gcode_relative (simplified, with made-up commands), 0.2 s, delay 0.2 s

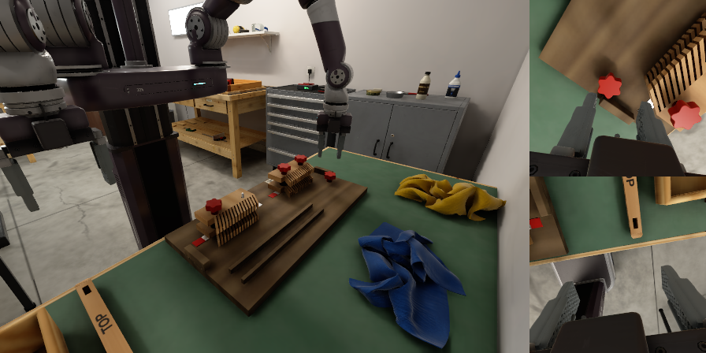R 300 -303 206, 1 0 -100, -1 -100 0, 94. L 462 303 121, -1 0 -100, -89 -46 1, 46. Base. Camera 755 -355 395, -58 68 -46, 76 65 -1

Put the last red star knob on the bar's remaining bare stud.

T2 G91 G1 X0.4 Y-0.1 Z-10.6 A-0.1 B0.0 C0.2 S46.4
